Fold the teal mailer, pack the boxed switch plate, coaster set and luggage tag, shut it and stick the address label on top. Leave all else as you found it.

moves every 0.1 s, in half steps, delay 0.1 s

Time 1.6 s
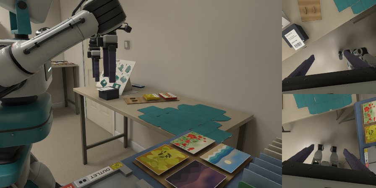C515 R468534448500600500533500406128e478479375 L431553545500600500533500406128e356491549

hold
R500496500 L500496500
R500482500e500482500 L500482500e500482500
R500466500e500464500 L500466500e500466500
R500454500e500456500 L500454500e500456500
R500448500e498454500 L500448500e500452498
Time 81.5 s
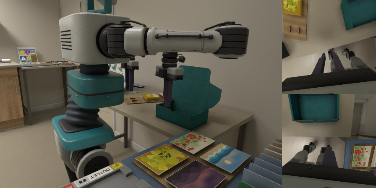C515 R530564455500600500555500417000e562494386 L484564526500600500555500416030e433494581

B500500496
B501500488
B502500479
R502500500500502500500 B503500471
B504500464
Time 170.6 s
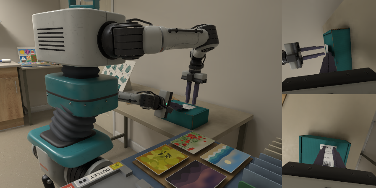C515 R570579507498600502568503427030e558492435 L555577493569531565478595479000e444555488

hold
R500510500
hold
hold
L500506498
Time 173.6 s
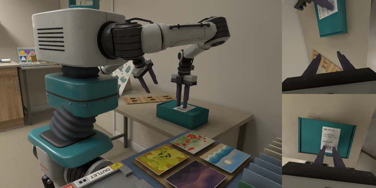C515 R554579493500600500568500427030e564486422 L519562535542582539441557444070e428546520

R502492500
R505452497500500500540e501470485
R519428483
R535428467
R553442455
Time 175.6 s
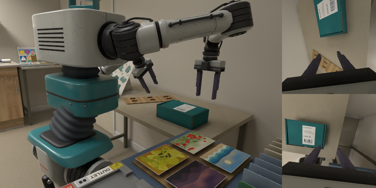C515 R579557471500600500568500427070e568478398 L519562535542582539441557444070e428546520

hold
hold
hold
hold
hold
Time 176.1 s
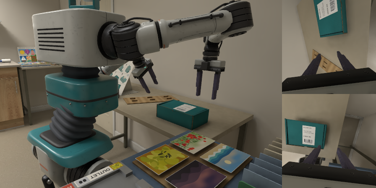C515 R579557471500600500568500427070e568478398 L519562535542582539441557444070e428546520

done
